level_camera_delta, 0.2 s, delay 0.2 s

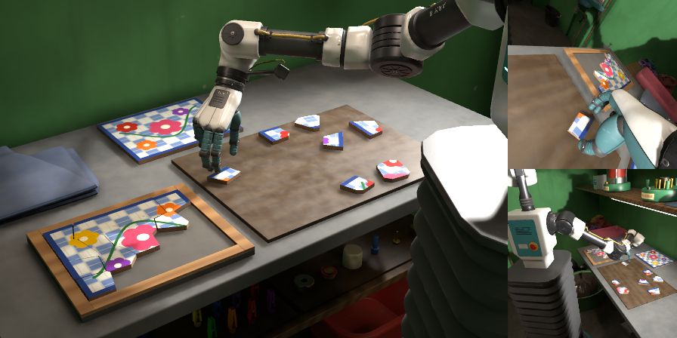R -67 693 1264, 0 100 0, -47 0 -88, 60, tips 15 9 124, 24 85 125, 7 84 126, -10 40 66, -21 39 59. Base. Camera 1599, 0 49 87, 100 1 0

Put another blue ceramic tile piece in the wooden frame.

R500506499500500500499t500500500i500500500m500500500r500500500l500500500 B500500500
